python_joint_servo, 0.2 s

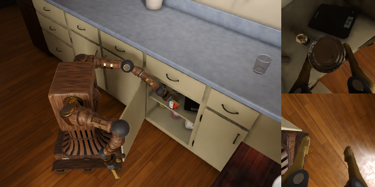R joints 108 27 -15 132 -20 45 -9, 269 -371 379, 31 -2 -95, -7 -100 0, 100. L joints 94 -6 26 45 -89 -38 91, 718 139 483, 63 25 -73, 36 -93 -1, 82. Torso joints 33. Camera 373 -1069 1787, 4 70 -71, 100 -5 1
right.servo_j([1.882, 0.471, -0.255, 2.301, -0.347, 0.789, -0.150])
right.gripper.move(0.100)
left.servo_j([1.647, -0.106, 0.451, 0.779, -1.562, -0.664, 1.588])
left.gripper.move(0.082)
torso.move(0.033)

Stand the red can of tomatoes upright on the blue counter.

right.servo_j([1.882, 0.472, -0.255, 2.302, -0.348, 0.791, -0.151])
left.servo_j([1.708, -0.104, 0.436, 0.875, -1.580, -0.666, 1.652])
left.gripper.move(0.073)
